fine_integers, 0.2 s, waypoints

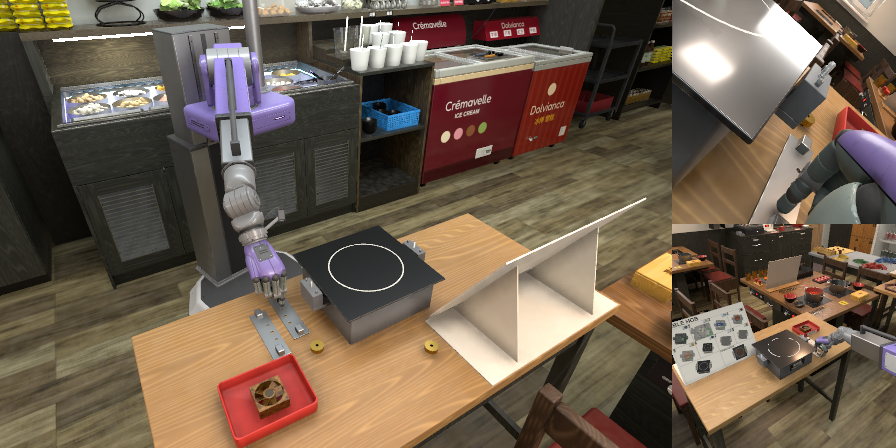R 692 -349 17, 8 -2 -100, 97 -24 8, 15, tips 15 24 122, 15 71 123, 7 37 87, -9 31 78, -18 32 70. Base. Camera 1284 -753 668, -59 60 -54, 71 70 0
69182,-34883,1731,24225,18912,761,1479,1517,2411,12225,1478,7107,12286,660,3672,8710,-881,3149,7834,-1797,3188,7025,0,0,0

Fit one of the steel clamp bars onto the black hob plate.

69203,-34879,1567,24208,18905,777,691,1517,3009,12224,1528,6638,12288,680,3620,8697,-890,3145,7783,-1736,3205,7070,-9,11,0
